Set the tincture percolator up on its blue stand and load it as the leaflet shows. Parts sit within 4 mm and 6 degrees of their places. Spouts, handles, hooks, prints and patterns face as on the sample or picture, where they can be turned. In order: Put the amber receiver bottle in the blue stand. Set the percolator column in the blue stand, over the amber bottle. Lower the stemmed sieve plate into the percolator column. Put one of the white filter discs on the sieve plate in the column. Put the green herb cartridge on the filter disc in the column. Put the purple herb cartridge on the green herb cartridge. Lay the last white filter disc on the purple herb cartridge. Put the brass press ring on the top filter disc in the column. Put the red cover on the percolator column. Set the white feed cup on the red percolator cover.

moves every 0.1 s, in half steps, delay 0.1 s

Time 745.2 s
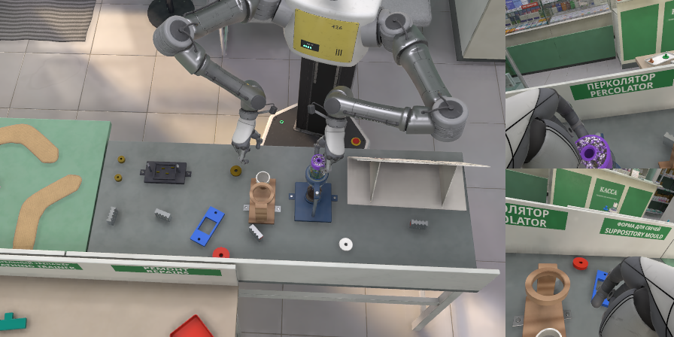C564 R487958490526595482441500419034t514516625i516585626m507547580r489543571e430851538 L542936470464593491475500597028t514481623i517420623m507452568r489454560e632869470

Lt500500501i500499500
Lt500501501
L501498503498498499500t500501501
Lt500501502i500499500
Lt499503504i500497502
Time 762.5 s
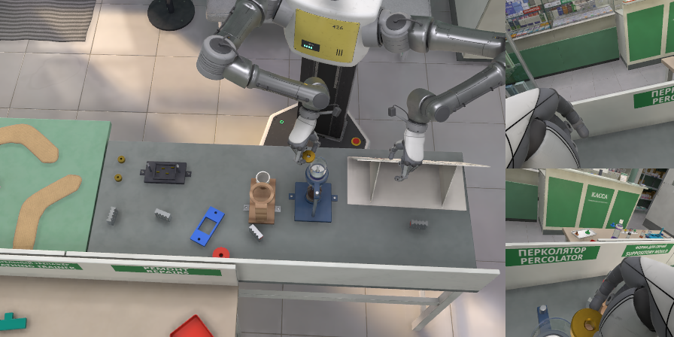C564 R536932472524594478433500426025t515521622i518576624m507548567r489547560e463849515 L600920456466594494482500598038t513487628i516411629m507453580r489457571e690854520

R531518488497482498500
R509514496
hold
R500500504501500498500
hold
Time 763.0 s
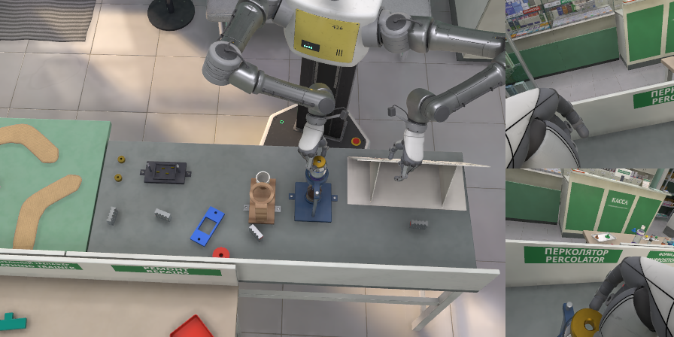C564 R543935469527594480441500419025t515521622i518576624m507548567r489547560e467853513 L600920456466594494483500598038t513487628i516411629m507453580r489457571e690854520

hold
R499508502
R497516501t501505500i500495499
R496514502t500502500i500498500
Rt500499500i500501500
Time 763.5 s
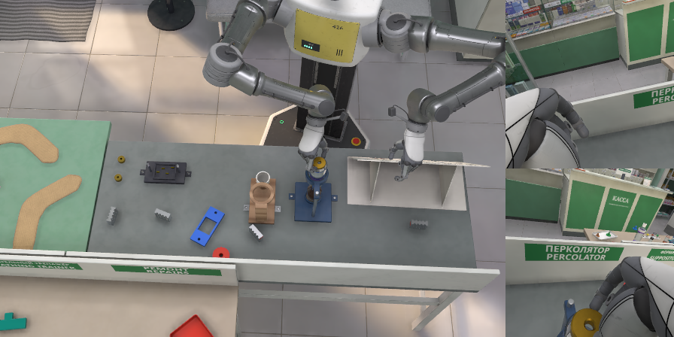C564 R543937469528594481441501419025t515521622i517576624m507548567r489547560e467854512 L600920456466594494482500598038t513487628i516411629m507453580r489457571e690854520

hold
R500498504500498500500t500499499
Rt500498500i500502500m500500501r500499501
Rt499496502i499506500m500499506r500498505
Rt499498502r500497507
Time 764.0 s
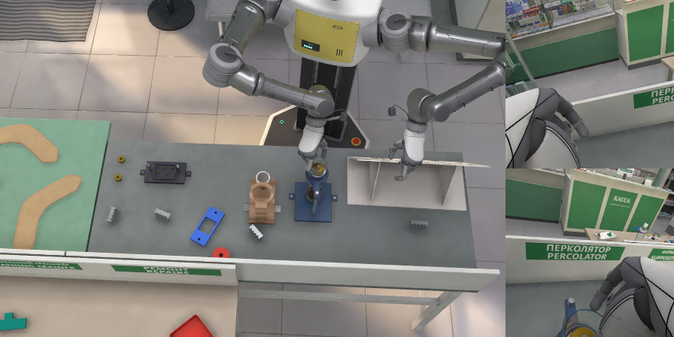C564 R543938469528594481441501419028t515519622i517578624m507548568r489546561e467855512 L600920456466594494482500598038t513487628i516411629m507453580r489457571e690854520

Rt500500501m500500506r500497507
Rt500501499m500500506r500499506
Rm500500506
R499494502
R499480502r500500501
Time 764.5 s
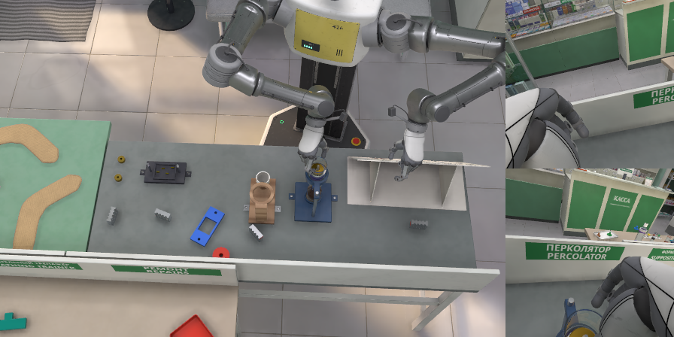C564 R543938469528594481441501419031t514518623i516583624m507547579r489544570e467855512 L600920456466594494482500598038t513487628i516411629m507453580r489457571e690854520

R496466502t500498502i500502502
R489464498t499495505i500505505e490474513
R477468491t497489509i500507508
R457472478498502499500t498492508i500505507
R438478467498504499500t498493505i500504505
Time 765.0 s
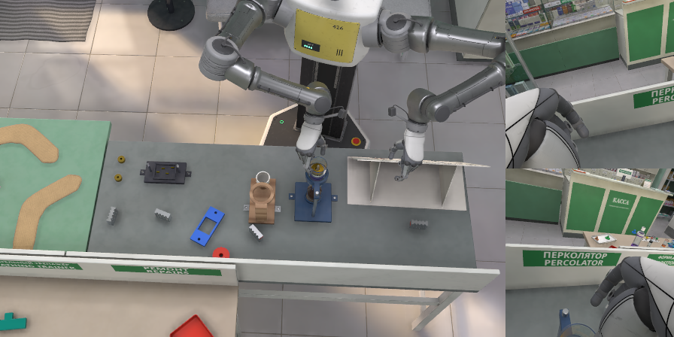C564 R540930467528594481441501419043t512510630i516590631m507547580r489544571e464850514 L600920456466594494482500598038t513487628i516411629m507453580r489457571e690854520

R421488456t500499501i500503502
R411498450500504500500t500499500i500502501
R408510448498506499500t500501500
R409522449498506499500t500501500
R411534450497506501500
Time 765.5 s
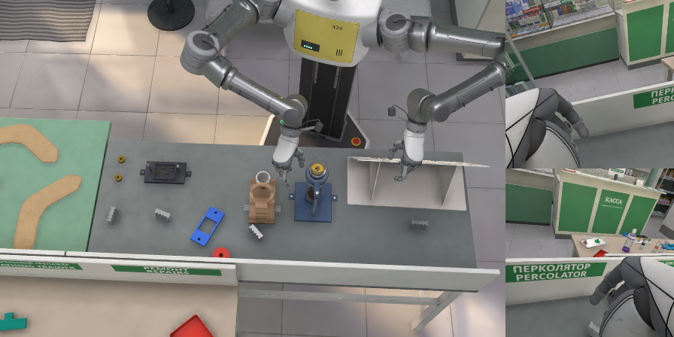C564 R519930454528594479438501421047t512507633i516594634m507547580r489544571e450851521 L600920456466594494482500598038t513487628i516411629m507453580r489457571e690854520

R415542452497508501500
R418550454498508499500
R421558456498508499500
R423562457498508499500
R425566461497510501500
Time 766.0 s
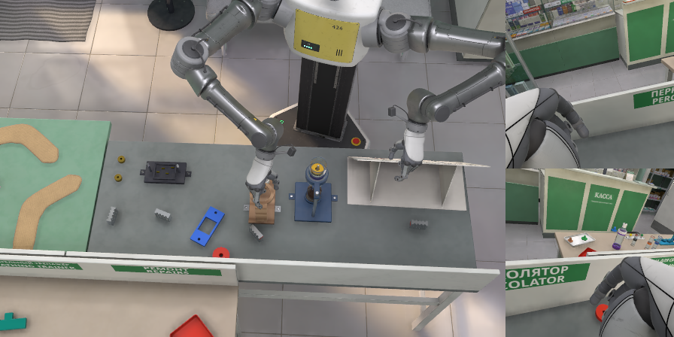C564 R498943441527594477433501425046t512508633i516594634m507547580r489544571e441861524 L600920456466594494482500598038t513487628i516411629m507453580r489457571e690854521

R427568462496510500500
R432570462497510498500
R432570462497512498500e503550492
R432572465496512500500
R432572465496512500500
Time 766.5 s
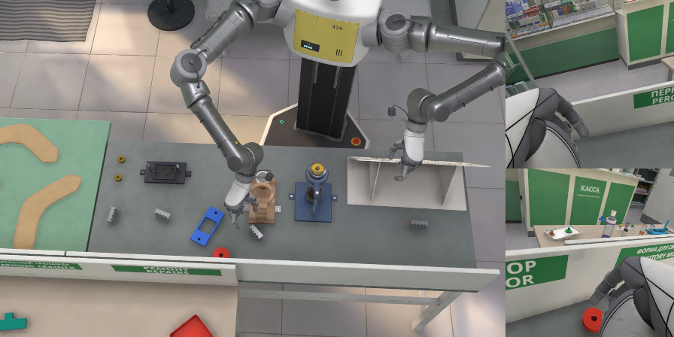C564 R480961430525593473427500432046t512508633i516594634m507547580r489544571e439874524 L600920456466594494482500598038t513487628i516411629m507453580r489457571e690854521

R434574466498514499500
R433576468498514499500
R435576469496514500500
R439576469496514500500
R447572472496514500500
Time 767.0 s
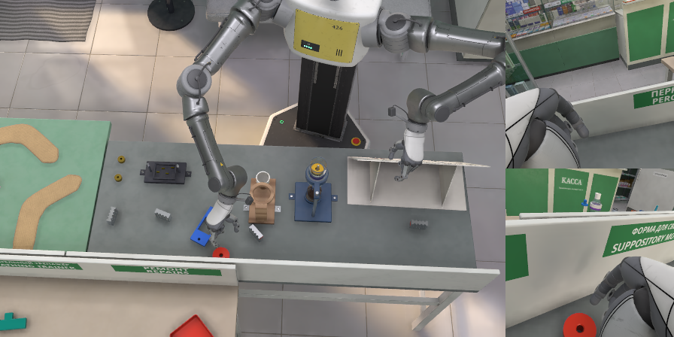C564 R462981420523592469420500441046t512508633i516594634m507547580r489544571e442889521 L600920456466594494482500598038t513487628i516411629m507453580r489457571e690854521

R463560480497512498500
R478544486497510498500
R493522493497506501500
hold
hold
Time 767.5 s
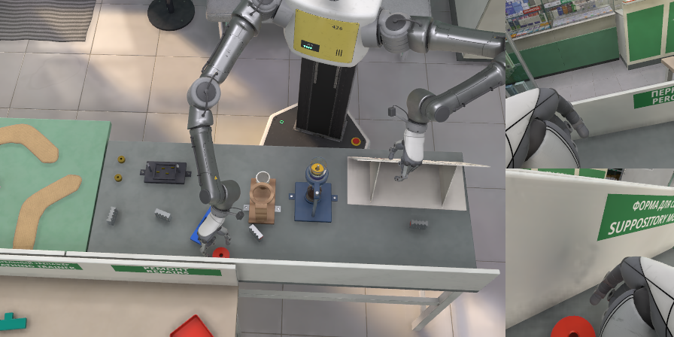C564 R455993415521592467415500447046t512508633i516594634m507547580r489544571e448902519 L600920456466594494482500598038t513487628i516411629m507453580r489457571e691854521

R501498503
hold
R501500503
R504510500
R507524497501500498500
